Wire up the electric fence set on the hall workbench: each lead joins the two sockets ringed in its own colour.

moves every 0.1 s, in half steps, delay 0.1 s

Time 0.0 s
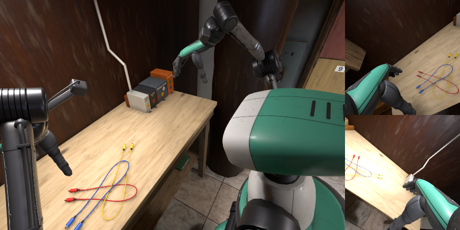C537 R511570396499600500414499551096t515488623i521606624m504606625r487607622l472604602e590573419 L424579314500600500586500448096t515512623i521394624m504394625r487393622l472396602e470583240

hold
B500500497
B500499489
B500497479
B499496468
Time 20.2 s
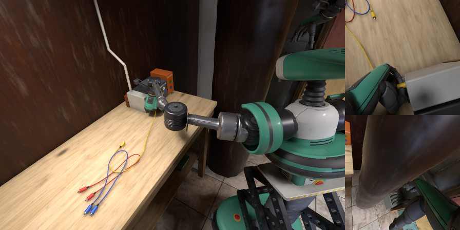C537 R654570471499600501484499599096t515488623i521606624m504606625r487607622l472604602e722573426 L454660483497574568532437570001t514464605i518443608m506454563r490457556l478458551e495610391

hold
L489498515t506478486i505523484
L487498519t507477485i506524483
Lt507477485i506524482
L489498515
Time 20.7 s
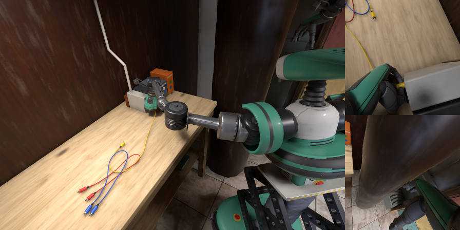C537 R654570471499600501484499599096t515488623i521606624m504606625r487607622l472604602e722573426 L454659483497574568531437571000t513463605i518442608m506454563r490457556l478458551e495610391

L495500509
L500500503
L504502499
L507502496
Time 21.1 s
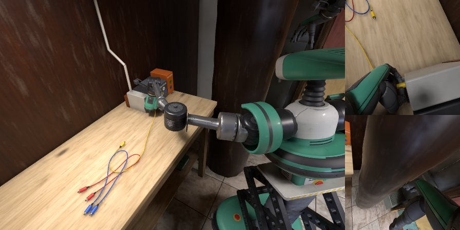C537 R654570472499600501484499599096t515488623i521606624m504606625r487607622l472604602e722573426 L454659483496573568532436570000t514464605i518443608m506454563r490457556l478458551e495610390

hold
hold
hold
Lt505479486i505522484m500501501r500500501l500500501
L503500500t504489494i503511493m500501504r500501502l500500503
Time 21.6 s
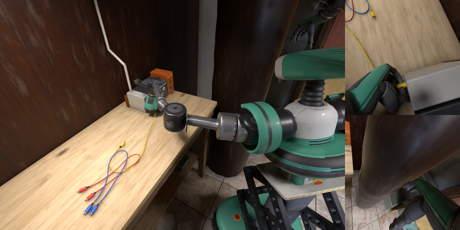C537 R654570472499600500484499599096t515488623i521606624m504606625r487607622l472604602e722573426 L454660483497573568532436570001t515464606i519443608m506455563r490457556l478458551e494611389

Lt503503499i500497498m500501508r500501505l501502506
L500500500t502508501i497492499m500499507r500502505
Lt500509502i493491499m500500506r500501505l500501503
L500496497m500501504l500500502
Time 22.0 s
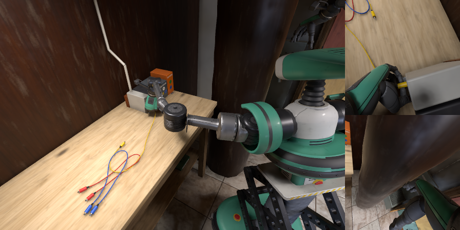C537 R654570472499600501484499599096t515488623i521606624m504606625r487607622l472604602e722573426 L455660483497573568532436570008t518469606i519437607m506455571r490459561l479460556e495611389

L505484488497500503500t500502500i499498500r500500502
L512470474495498507500r500500502l500500502
L532454463490494513500t500499500
L552442457485490520500t500501500i500499501l501500501
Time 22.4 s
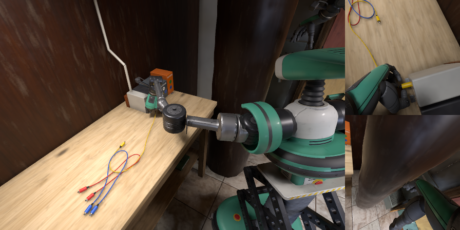C537 R654570472499600500484499599096t515488623i521606624m504606625r487607622l472604602e722573426 L456655479493575566533439572013t518473606i517433607m506457574r490459564l478460559e494610387

L569438458485492520500r500501501l501501501
L574444465487494516500i500499500
L556462477490496510500r500501501
L532482489
